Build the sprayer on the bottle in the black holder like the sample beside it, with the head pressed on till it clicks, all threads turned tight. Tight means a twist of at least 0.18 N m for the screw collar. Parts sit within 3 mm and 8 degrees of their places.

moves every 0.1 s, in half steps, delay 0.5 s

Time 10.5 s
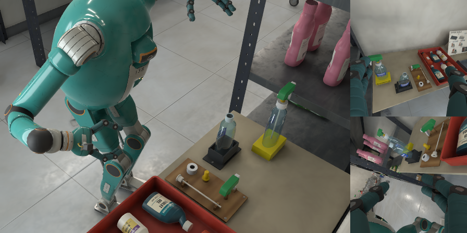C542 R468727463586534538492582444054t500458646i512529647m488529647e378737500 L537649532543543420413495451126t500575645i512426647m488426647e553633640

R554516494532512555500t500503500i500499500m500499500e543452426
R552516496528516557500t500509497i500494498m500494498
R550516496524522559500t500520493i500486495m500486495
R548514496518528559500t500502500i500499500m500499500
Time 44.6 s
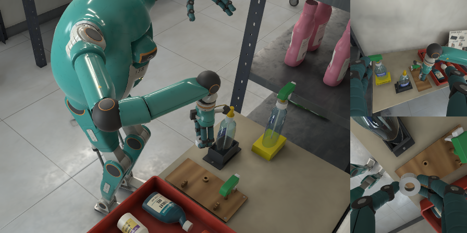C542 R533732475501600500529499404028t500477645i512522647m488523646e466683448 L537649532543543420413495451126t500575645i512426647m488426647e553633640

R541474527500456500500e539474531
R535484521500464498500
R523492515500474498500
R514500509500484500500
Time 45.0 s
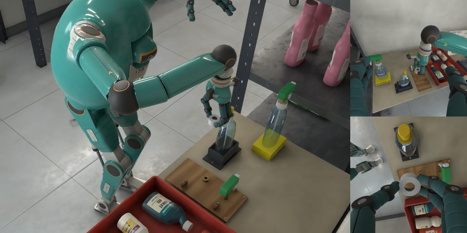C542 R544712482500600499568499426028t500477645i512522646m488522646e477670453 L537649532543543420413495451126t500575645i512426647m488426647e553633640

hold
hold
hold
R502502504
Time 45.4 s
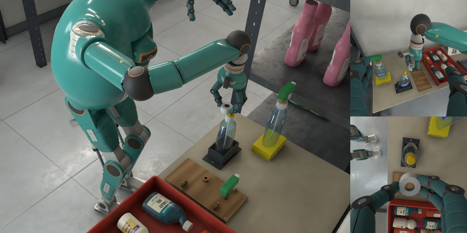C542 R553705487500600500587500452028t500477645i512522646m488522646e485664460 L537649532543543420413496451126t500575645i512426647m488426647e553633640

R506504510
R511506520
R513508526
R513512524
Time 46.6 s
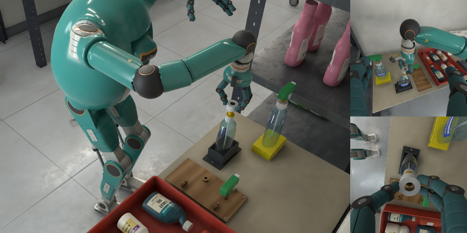C542 R558710494501600500591499458028t500477645i512522646m488522646e491666464 L537649532543543420413495451126t500575645i512426647m488426647e553633640

hold
R500502500
R498504502500500502500
R498508502
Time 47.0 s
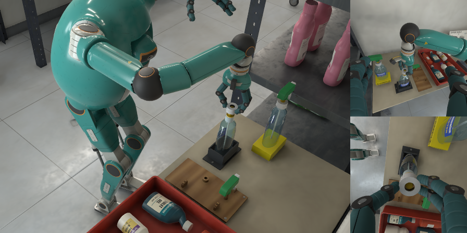C542 R558712494501600500591499458028t500477645i512522646m488522646e491668464 L537649532543543420413495451126t500575645i512426647m488426647e553633640

R500510500
R500512500
R500512500
R500512500
R500512500
R500512498
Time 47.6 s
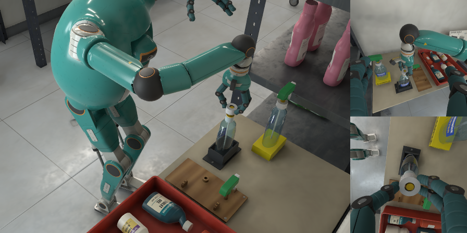C542 R558713495500600500591500458028t500477645i512522646m488522646e491668464 L537649532543543420413495451126t500575645i512426647m488426647e553633640

R500510498
R500510500
R500512500
R500510500
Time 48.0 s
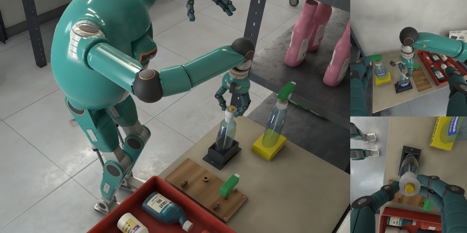C542 R558716495500600500591500458028t500477645i512522646m488522646e491670464 L537649532543543420413495451126t500575645i512426647m488426647e553633640

R500500500
hold
hold
hold
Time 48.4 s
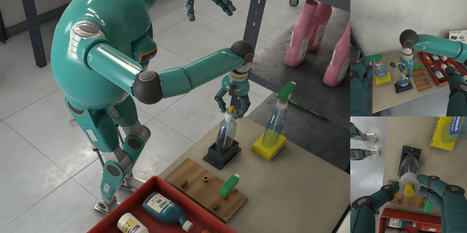C542 R558718495500600500591500458028t500477645i512522646m488522646e491671463 L537649532543543420413495451126t500575645i512426647m488426647e553633640

hold
hold
R500502500500524500500
R500502500500554500500
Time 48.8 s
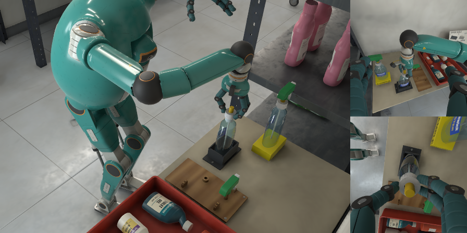C542 R558718495500600500591500458028t500477645i512522646m488522646e491671463 L537649532543543420413495451126t500575645i512426647m488426647e553633640

R500502500500580502500
R500502500500598502500
R500502502500606500500
R500502502500608500500
R500502500500608500500
R500502500500608500500
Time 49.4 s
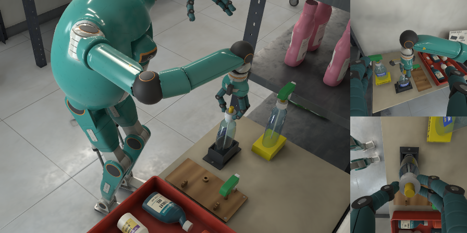C542 R558718495500600499576500435028t500477645i512522646m488522646e491671463 L537649532543543420413495451126t500575645i512426647m488426647e553633640

R502502502502608500500
R502502502502610500500
R500502500500610500500
R500502500500608500500
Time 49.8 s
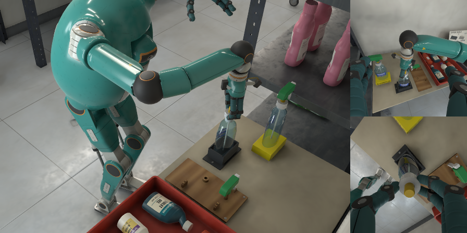C542 R558718495500600499508499400028t500477645i512522646m488522646e491671463 L537649532543543420413495451126t500575645i512426647m488426647e553633640

R502502500502608500500
R502502500502608500500
R502502500500608500500
R500502500500608500500
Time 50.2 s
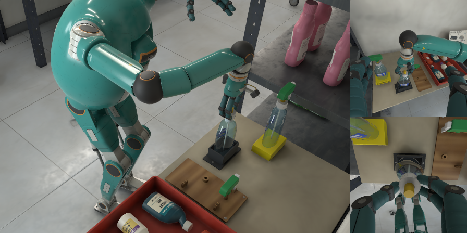C542 R558718495500600499441499419028t500477645i512522646m488522646e491671464 L537649532543543420413495451126t500575645i512426647m488426647e553633640

R500502500502608500500
R500502500502608500500
R502502500500610502500
R502502500500610502500
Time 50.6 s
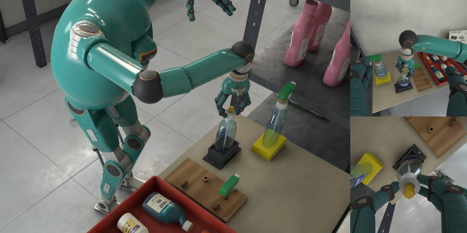C542 R558718495500600499400500497028t500477645i512522646m488522646e491670464 L537649532543543420413495451126t500575645i512426647m488426647e553633640

R500502500500608500500e498492498
R498502498500608500500
R498502498502608500500
R500502500502604500500
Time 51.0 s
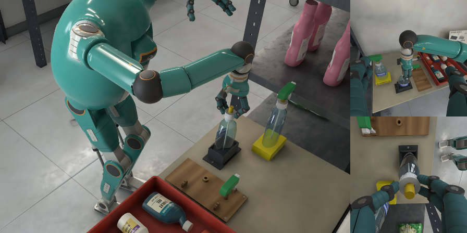C542 R558718495500600499422501562028t500477645i512522646m488522646e491670464 L537649532543543420413495451126t500575645i512426647m488426647e553633640

R500502500500588500500
R500502500500568500500
R500502500500538500500
R500502500500514500500
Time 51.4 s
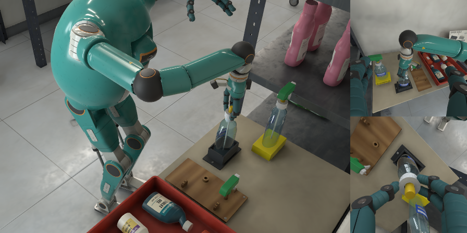C542 R558719494500600499502501600028t500477645i512522646m488522646e491669464 L537649532543543420413495451126t500575645i512426647m488426647e553633640

hold
hold
R502502500500494500500t500516494i500487496m500487496
R502502500500486500500t500505499i500496499m500496499
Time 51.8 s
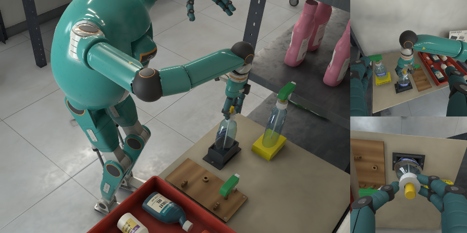C542 R558719494500600499557501582028t500477645i512522646m488522646e491669463 L537649532543543420413495451126t500575645i512426647m488426647e553633640

R500502502500470500500t500499500i500501500m500501500
R500502502500452500500t500498500i500502500m500502500
R502502502500424500500t500497500i500503500m500503500
R502502500500400500500t500497500i500504500m500504500
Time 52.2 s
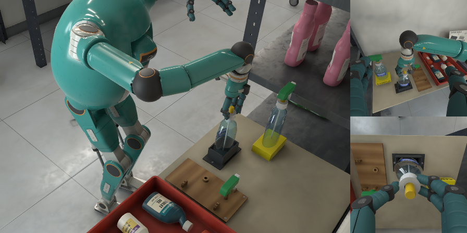C542 R558719494500600499559501580028t500477645i512522646m488522646e491669463 L537649532543543420413495451126t500575645i512426647m488426647e553633640

R500500500500390500500t500495500i500505500m500505500
R498500502500390500500t500497500
R498500502500390500500t500498500m500502500
R500500500500390500500
